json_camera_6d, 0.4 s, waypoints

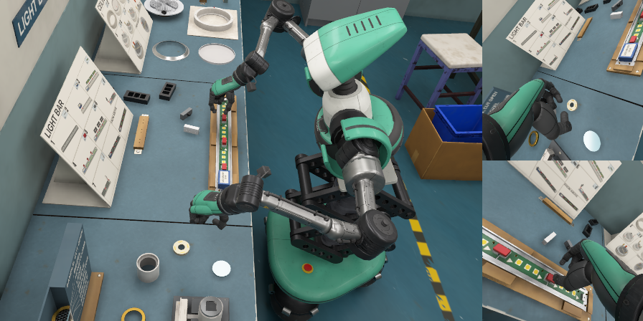R -74 -176 1617, -11 71 70, -99 -6 -9, 12, tips 17 28 125, 16 66 126, 7 44 74, -10 40 66, -21 39 59. L -83 155 1169, -11 71 69, 84 45 -32, 11, tips 17 -29 106, 18 -65 108, 7 -44 74, -10 -40 66, -21 -39 59. Base. Camera 1852, 12 -71 -69
{"right": {"position": [-0.074, -0.176, 1.617], "rotation": [0.020, 0.704, -0.710, -0.994, -0.064, -0.091], "gripper": 0.012, "thumb": [0.017, 0.028, 0.125], "index": [0.016, 0.066, 0.126], "middle": [0.007, 0.044, 0.074], "ring": [-0.010, 0.040, 0.066], "little": [-0.021, 0.039, 0.059]}, "left": {"position": [-0.083, 0.155, 1.169], "rotation": [0.537, -0.543, 0.646, 0.836, 0.446, -0.320], "gripper": 0.011, "thumb": [0.017, -0.029, 0.106], "index": [0.018, -0.065, 0.108], "middle": [0.007, -0.044, 0.074], "ring": [-0.010, -0.040, 0.066], "little": [-0.021, -0.039, 0.059]}, "base": [0.000, 0.000, 0.000]}

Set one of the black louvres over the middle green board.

{"right": {"position": [-0.075, -0.178, 1.617], "rotation": [0.018, 0.705, -0.709, -0.993, -0.067, -0.093], "gripper": 0.014, "thumb": [0.015, 0.026, 0.125], "index": [0.015, 0.067, 0.126], "middle": [0.007, 0.044, 0.075], "ring": [-0.009, 0.039, 0.065], "little": [-0.021, 0.040, 0.059]}, "left": {"position": [-0.083, 0.155, 1.169], "rotation": [0.537, -0.543, 0.646, 0.836, 0.446, -0.320], "gripper": 0.010, "thumb": [0.017, -0.029, 0.106], "index": [0.017, -0.065, 0.107], "middle": [0.007, -0.044, 0.074], "ring": [-0.010, -0.040, 0.066], "little": [-0.021, -0.039, 0.060]}, "base": [0.000, 0.000, 0.000]}
